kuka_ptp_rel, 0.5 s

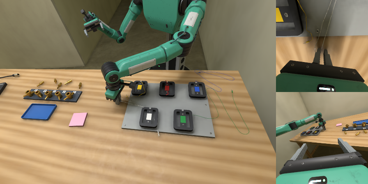R joints 25 28 8 114 -86 78 -26, 574 -232 184, 40 90 -16, 90 -42 -15, 110. L joints 84 24 -79 45 -96 88 -46, 808 262 14, 4 -9 -100, 92 40 0, 12. Torso joints 494. Camera 1005 723 586, -40 -55 -74, -71 70 -13

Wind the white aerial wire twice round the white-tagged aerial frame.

R: PTP_REL {A1 -0.06, A2 0.04, A3 0.10, A4 -0.09, A5 0.08, A6 0.02, A7 -0.09}
L: PTP_REL {A1 0.24, A2 -2.23, A3 0.16, A4 -3.03, A5 0.34, A6 -0.24, A7 -3.08}
